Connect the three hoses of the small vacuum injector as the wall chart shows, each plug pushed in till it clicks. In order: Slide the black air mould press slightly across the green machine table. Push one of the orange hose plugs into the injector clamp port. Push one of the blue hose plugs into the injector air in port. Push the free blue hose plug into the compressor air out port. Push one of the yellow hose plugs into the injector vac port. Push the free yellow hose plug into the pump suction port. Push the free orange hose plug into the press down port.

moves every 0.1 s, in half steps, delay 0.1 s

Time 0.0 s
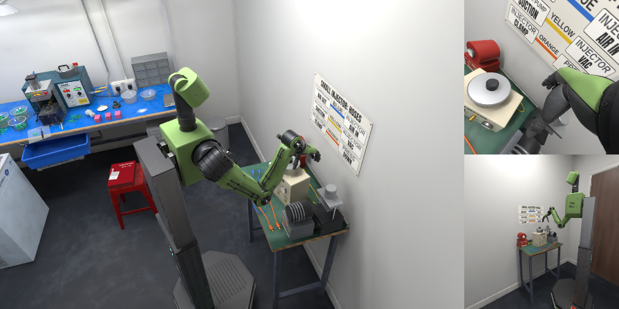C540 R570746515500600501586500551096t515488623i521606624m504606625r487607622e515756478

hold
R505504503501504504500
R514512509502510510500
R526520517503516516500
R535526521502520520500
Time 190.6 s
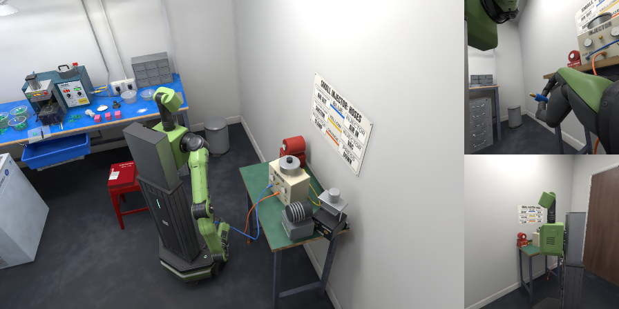C540 R455860520468542585554434553001t517535605i519557608m506545563r490543556e443794490

hold
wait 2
R500494500
R500488500
R500480500e500480500
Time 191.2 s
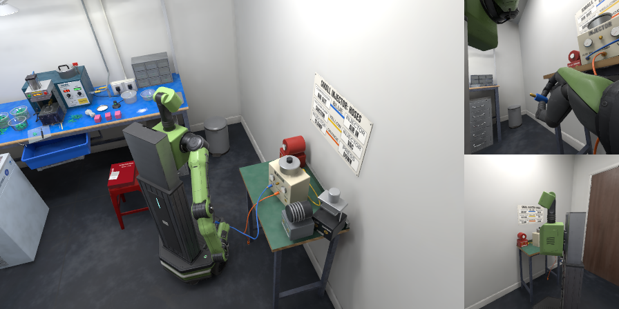C540 R455859520468542585554434553001t517535606i519557608m506545563r490543556e443794490

R498474500e500472498
R500464500e500464498
R500456502e502456500
R500450502e502450498
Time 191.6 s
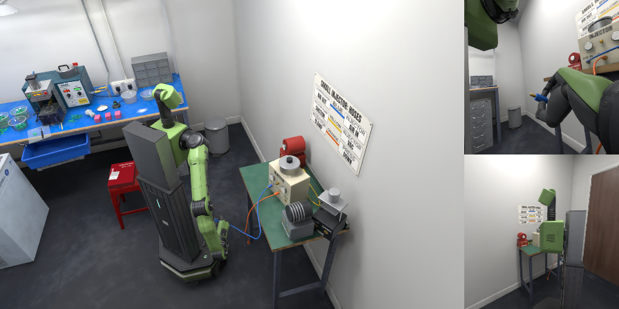C540 R455854520468542585554434553001t517535606i519557608m506545563r490543556e443788490

R500444500e503446495
R500444500e503446495
R500446500e503450497
R500448500e502452498
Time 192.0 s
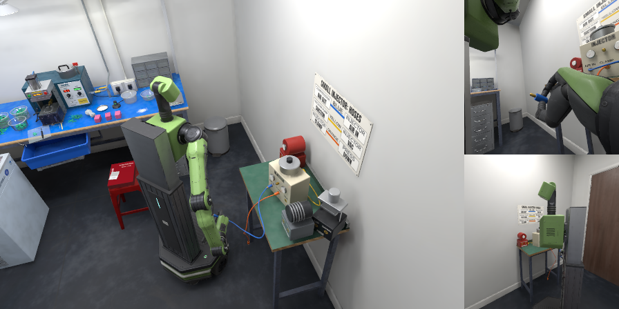C540 R455843520467542585554434553001t517535606i519557608m506545563r490543556e444777490

R502450502e502452500
R502452502e502454500
R502452502e500454500
R500452500e500454500
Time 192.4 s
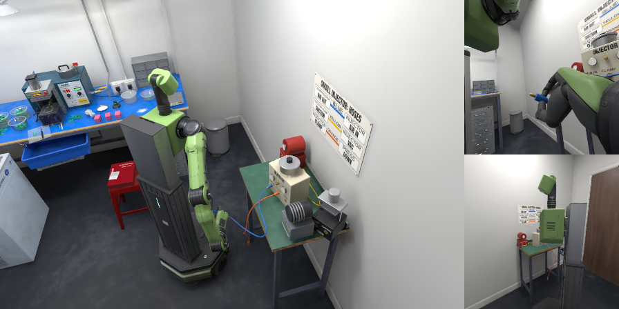C540 R455832520467542585553434553001t517535606i519557608m506545563r490543556e444767490

R500452500e500454500
R500450500e500454498
R500450502e502454498
R500452502e502452498
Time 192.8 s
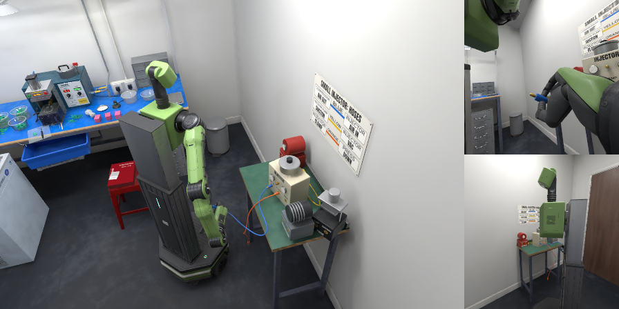C540 R455822520467542585554434553001t517535606i519557608m506545563r490543556e444757490

R502452502e502454500
R502448500e502452498
R500450500e502452498
R500452502e500454500
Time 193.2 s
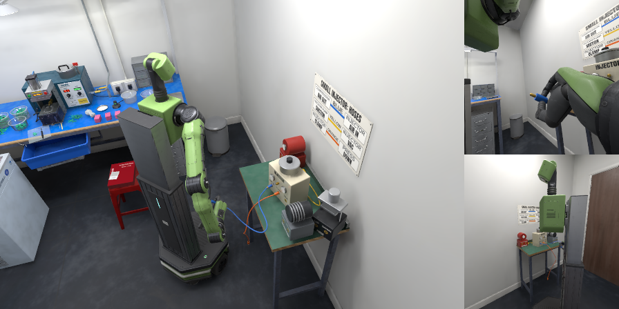C540 R455812520467542585553434553001t517535606i519557608m506545563r490543556e444747490

R500452502e500454500
R500450502e502454500
R500452500e502454500
R502452500e502454500
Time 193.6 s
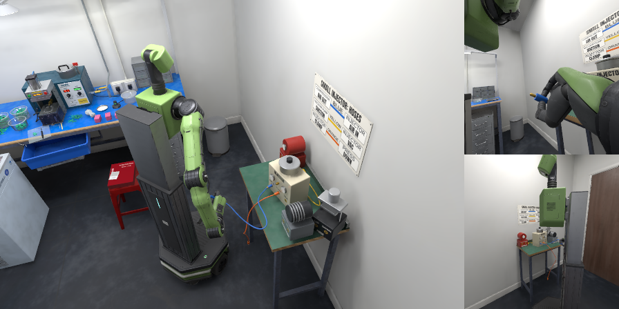C540 R454802520467541585553434553001t517535606i519557608m506545563r490543556e444737490

R502450502e502454500
R500450502e502452498
R500454502e500454500
R500460500e498460502
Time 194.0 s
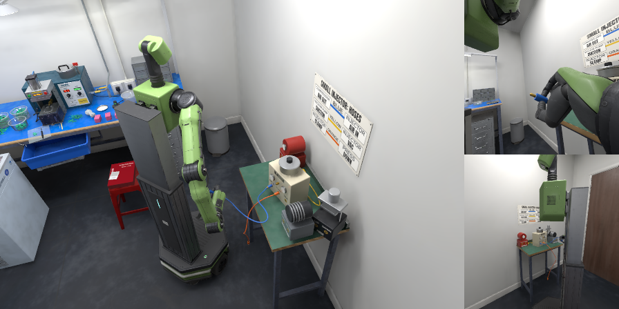C540 R455792520467542585553434553001t517535606i519557608m506545563r490543556e444727490

R500468500e499468504
R500478500e498478502
R500488502
hold
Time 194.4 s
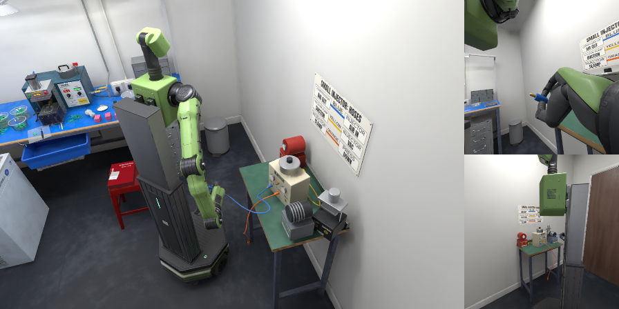C540 R455786520468542585554435553001t517535606i519557608m506545563r490543556e443720490

hold
hold
hold
hold
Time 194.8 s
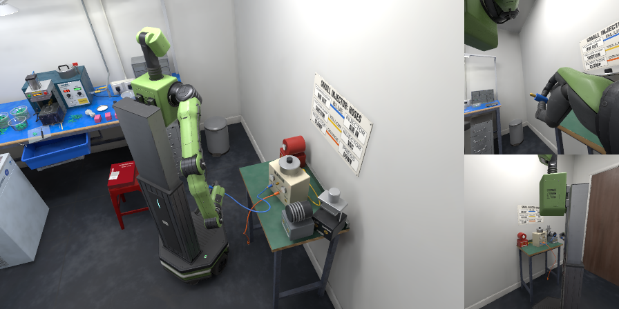C540 R455785520468542585554434553001t517535606i519557608m506545563r490543556e443719490

hold
hold
hold
hold
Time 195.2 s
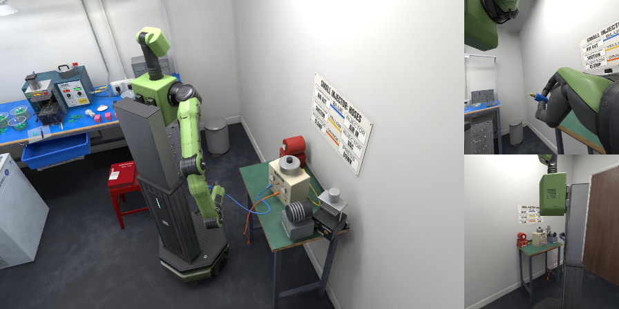C540 R455785520468542585554434553001t517535606i519557608m506545563r490543556e443719490

hold
hold
hold
hold
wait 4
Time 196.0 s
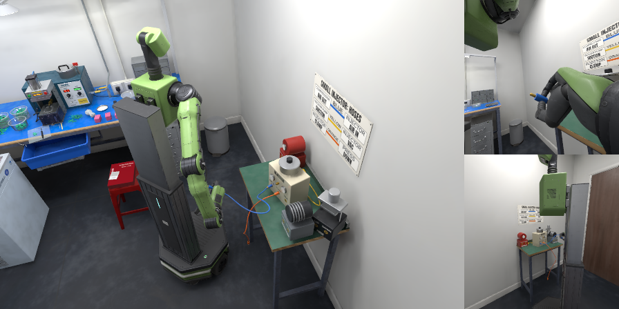C540 R455785520468542585554434553001t517535606i519557608m506545563r490543556e443719490

hold
hold
hold
hold
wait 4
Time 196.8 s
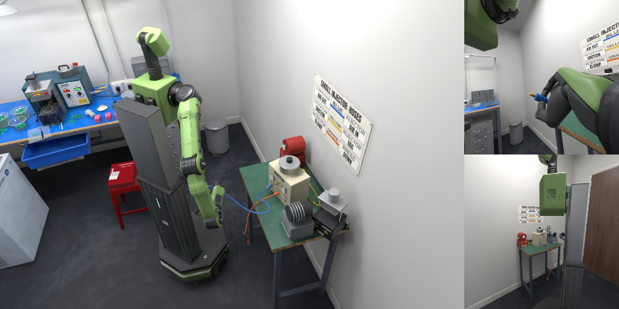C540 R455785520468542585554434553001t517535606i519557608m506545563r490543556e443719490

hold
hold
hold
hold
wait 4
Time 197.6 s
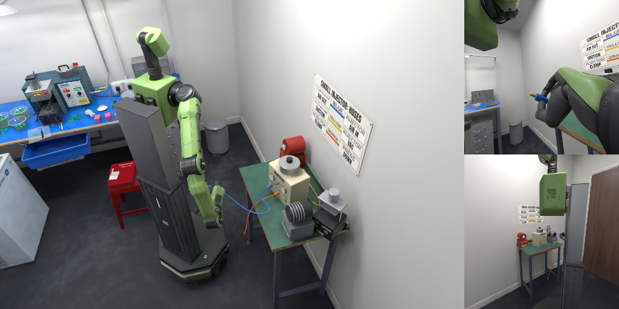C540 R455785520468542585554434553001t517535606i519557608m506545563r490543556e443719490

hold
hold
hold
hold
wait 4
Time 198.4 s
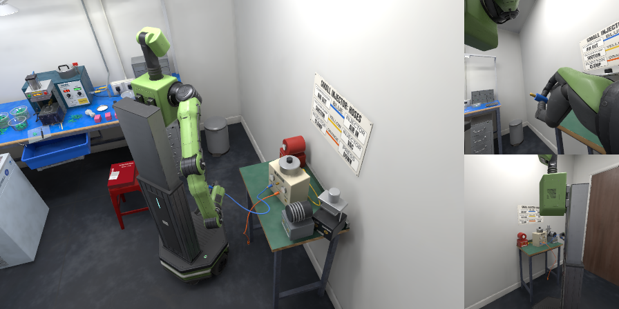C540 R455785520468542585554434553001t517535606i519557608m506545563r490543556e443719490

hold
hold
hold
hold
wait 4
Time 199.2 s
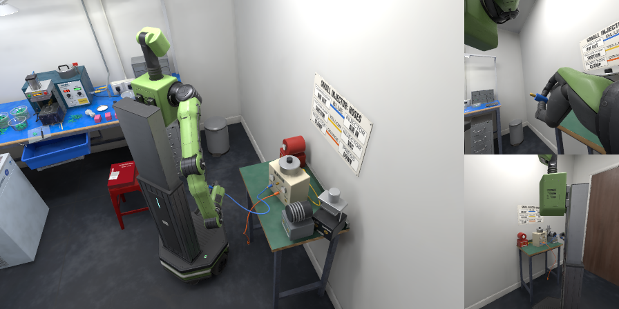C540 R455785520468542585554434553001t517535606i519557608m506545563r490543556e443719490

hold
hold
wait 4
Rt503523484i505477485
hold
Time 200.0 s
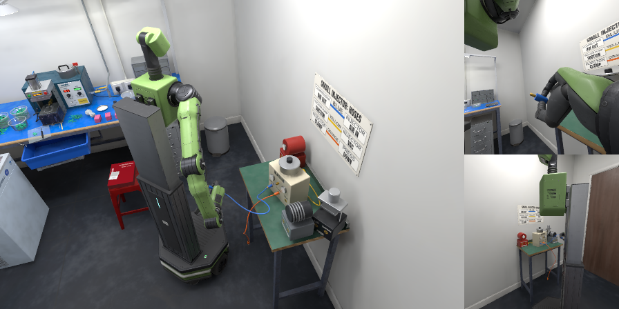C540 R455785520468542585554434553001t517535606i519557608m506545563r490543556e443719490

hold
hold
hold
hold
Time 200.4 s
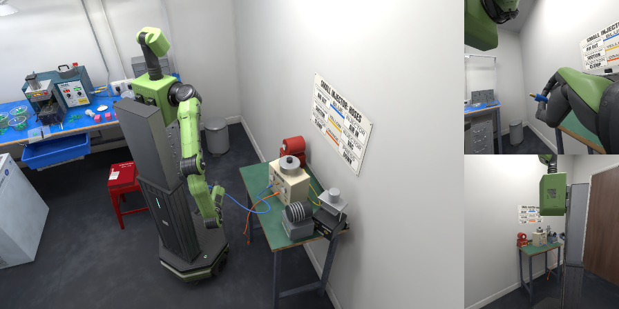C540 R455785520468542585554434553001t517535606i518557608m506545563r490543556e443719490

hold
hold
B504500505
B513500520
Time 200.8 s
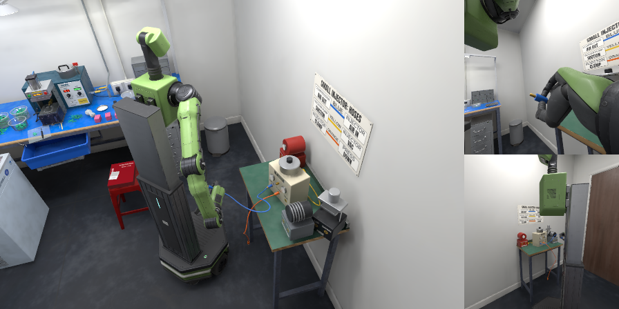C540 R455785520468542585554434553001t516535606i518557608m506545563r490543556e443719490

B525501537
B532501546
B532501542
B523500530
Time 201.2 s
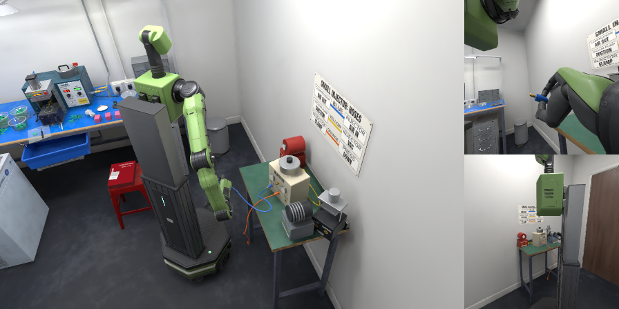C540 R466785537458542581548434558001t516535606i518557608m506545563r490543556e460720508

R495498495500500500500 B510500513
hold
hold
hold
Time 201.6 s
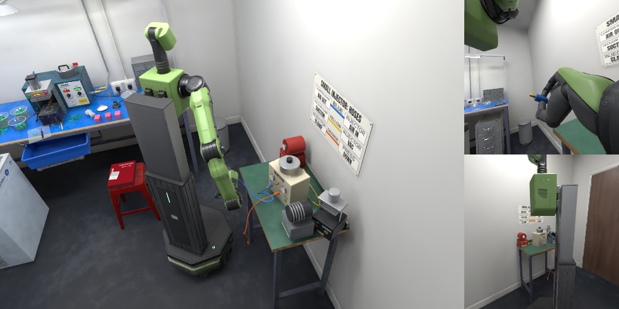C540 R469785543455542579546435560001t516535606i518557608m506545563r490543556e463719512

hold
hold
hold
hold
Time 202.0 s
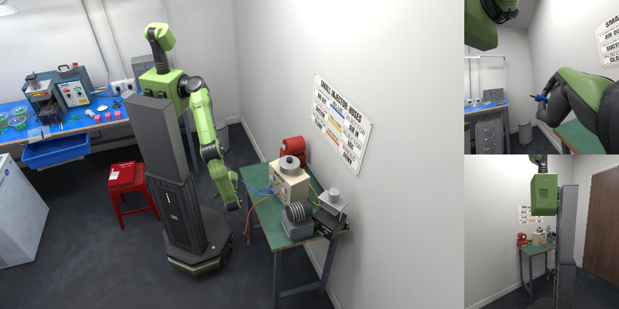C540 R469785543455542579546435560001t516535606i518557608m506545563r490543556e463719512

R499500496
hold
hold
hold
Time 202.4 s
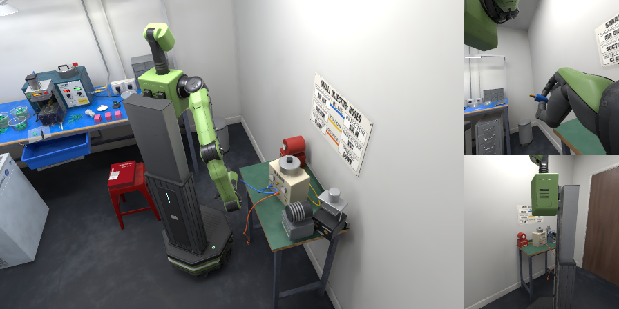C540 R469785543455542579546435560001t516535606i518557608m506545563r490543556e463719512

hold
hold
hold
hold
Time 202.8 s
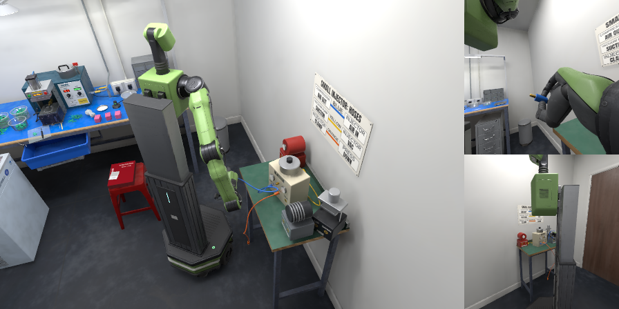C540 R469785543455542579546435560001t516535606i518557609m506545563r490543556e463719512

hold
hold
hold
hold
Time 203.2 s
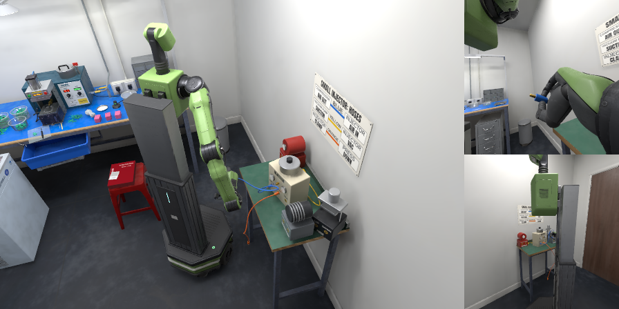C540 R469785543455542579546435560001t516535606i518557609m506545563r490543556e463719512

hold
hold
hold
hold
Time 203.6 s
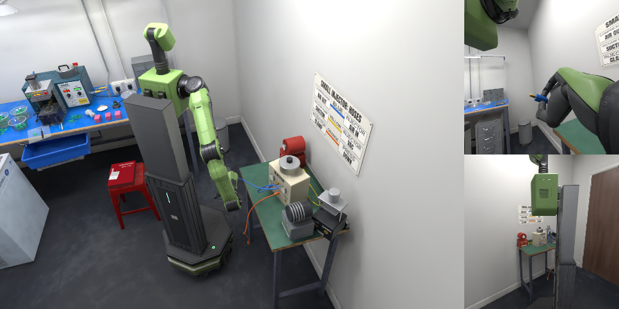C540 R469785543455542579546435560001t516535606i518557609m506545563r490543556e463719512

hold
hold
hold
hold
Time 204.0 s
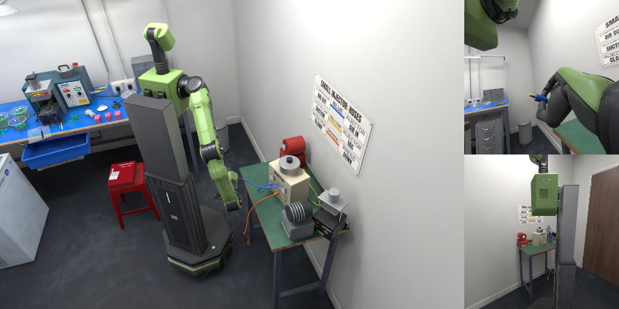C540 R469785543455542579546435560001t516535606i518557609m506545563r490543556e463719512

hold
hold
Ri505477483
hold
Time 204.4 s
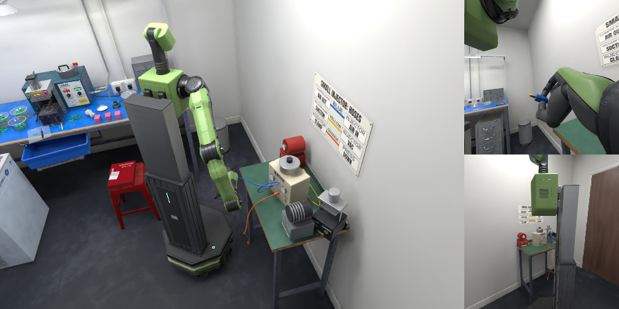C540 R469785543455542579546435560001t516535606i518557609m506545563r490543556e463719512

Rt505523485i506476482
hold
hold
hold
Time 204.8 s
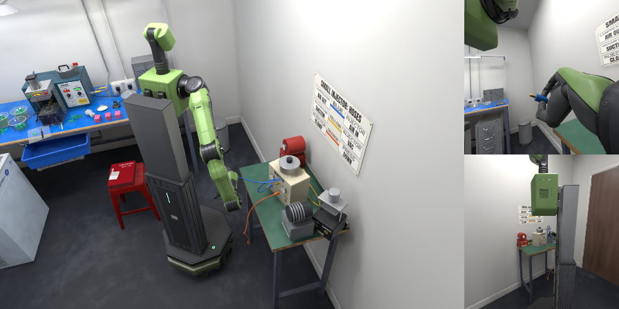C540 R469785543455542579546435560001t516535606i518557609m506545563r490543556e463719512

hold
hold
hold
hold
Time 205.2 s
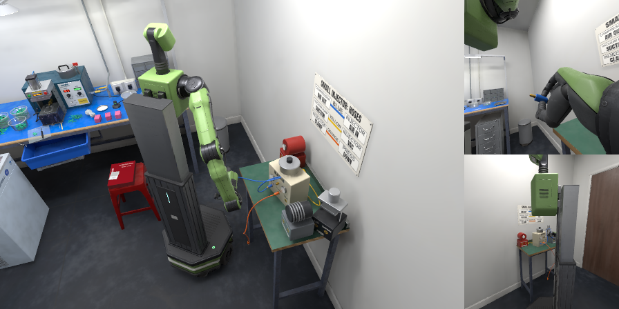C540 R469785543455542579546435560001t516535606i518557609m506545563r490543556e463719512

hold
hold
hold
hold
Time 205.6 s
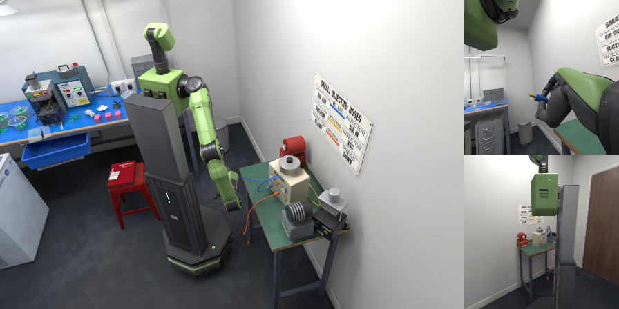C540 R469785543455542579546435560001t516535606i518557609m506545563r490543556e463719512

hold
hold
hold
hold
